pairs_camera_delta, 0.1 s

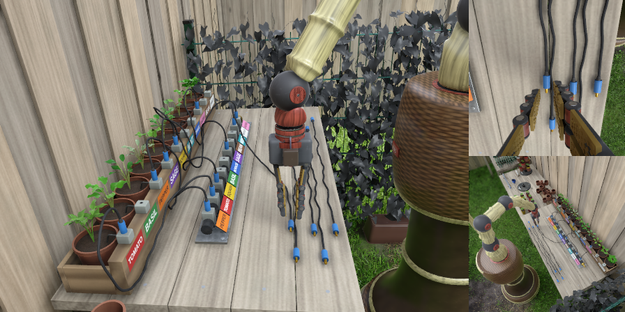R 133 121 879, 7 92 39, 99 -2 -13, 22. Base. Camera 579, -7 -89 -45

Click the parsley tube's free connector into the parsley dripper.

position x=+1 y=+5 z=+13 rotation rx=+0.2 ry=+1.4 rz=+0.6 | base forward=+0 left=+0 turn_left=+0.0
